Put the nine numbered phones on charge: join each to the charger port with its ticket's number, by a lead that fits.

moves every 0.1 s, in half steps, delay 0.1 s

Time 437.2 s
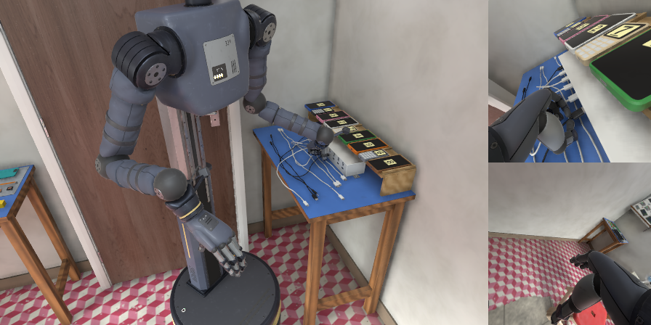C533 R477651387500600500587500451096t515488623i521606624m504606625r487607622l472604602e398620449 L579699567520598510524505403000t518465606i519445608m507457574r490460566l479460560e504624560

Lt500497500i500505499
Lt500496500
Lt500495500i500504498
Lt500497499
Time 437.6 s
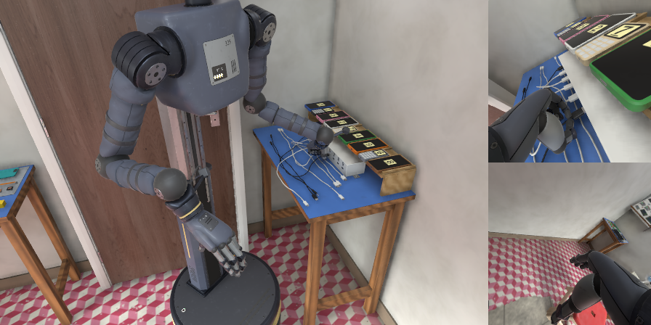C533 R476651387500600500587500451096t515488623i521606624m504606625r487607622l472604602e398620449 L579699567520598510524505403000t517462607i519449609m507457574r490460566l479460560e504624560

Lt502489493i503512492m500500499r500499499l500500498
Lt503481487i504518485m500500497r500500497
Lt503484490i504515489l501500497
Li503513490m500500497r500500497
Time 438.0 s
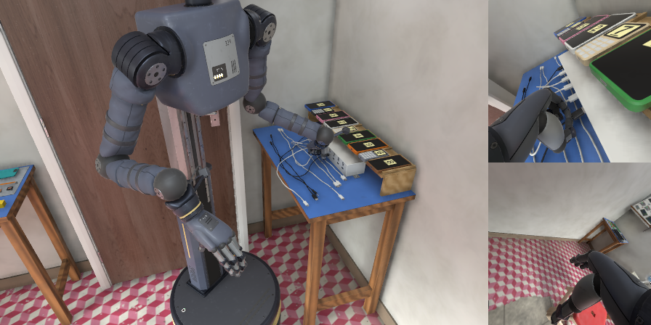C533 R477651387500600500587500451096t515488623i521606624m504606625r487607622l472604602e398620449 L579699567519598510524505403000t517460606i520451607m507457572r490460564l478460558e504624560

Lm500500497r500500497l501499498
Lm500500497r500500497l500500498
L502500500m500500497r500500497l500500498
L504500501500496500500m500500497r500500497l500500498
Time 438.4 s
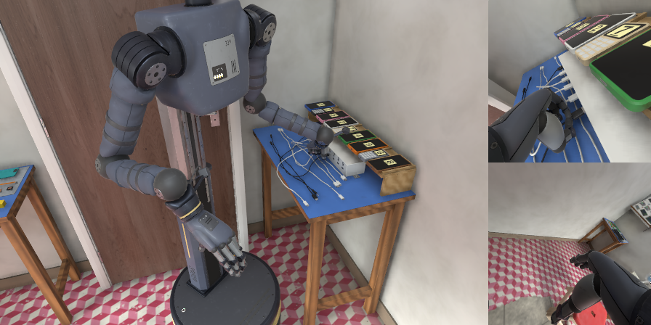C533 R476651387500600500587500451096t515488623i521606624m504606625r487607622l472604602e398620449 L579699567519598510524505403000t517460606i520451607m507457568r491460560l479460555e504624560

L508500500500492500500m500500497l500499498
L512500501500490500500t503484490i503515489m500500497r500499498l500499498
L514498503500492500500t504481487i504517486m500499498l500499498
L516498503500492500500t505478484i505519483m500499498r499499498l500499498
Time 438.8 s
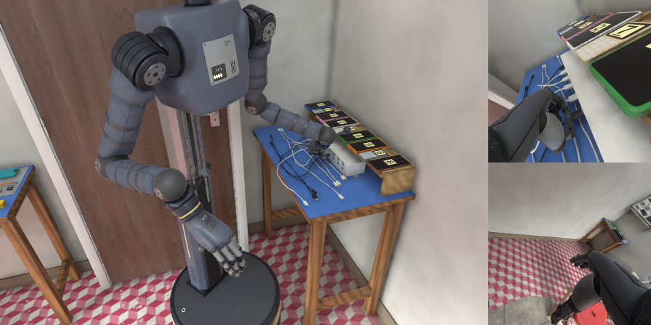C533 R476651387500600500587500451096t515488623i521606624m504606625r487607622l472604602e398620449 L579699567519598511529505404000t516460606i520451607m507457564r491459558l479459553e506625558

L518500502500492500500t505475481i505522480r499499499
L518500502500494500500t506473478i506523477m500499499
L520498502500494498500t507471476i507525474r500498499
L522498503500492498500
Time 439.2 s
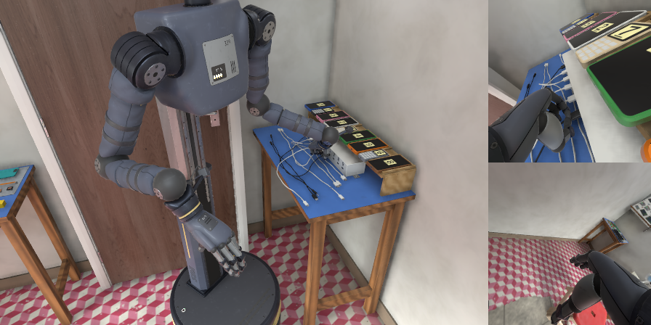C533 R476651387500600500587500451096t515488623i521606624m504606625r487607622l472604602e398620449 L580699567518598512534505406000t515458605i520451607m507455563r490458557l478458551e508625557

L524498503500492500500i507526473
L526498502500494500500
L528498502500494498500
hold
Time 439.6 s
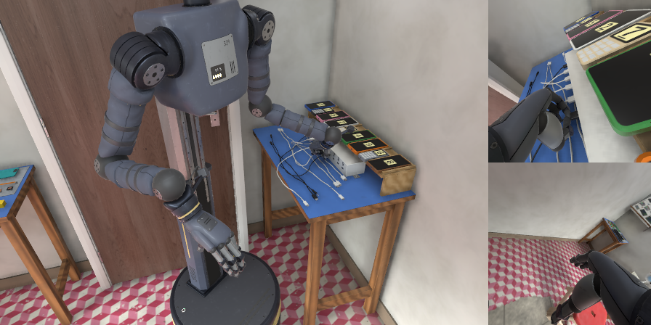C533 R476651387500600500587500451096t515488623i521606624m504606625r487607622l472604602e398620449 L581699567517598513539506408000t514456605i519449607m507455563r490457556l478458551e510626555

L528498504
hold
hold
L510498500t508478480i507526477m500500501r500500501
L497498497t506490491i503513489m499500502r500502503l501501503
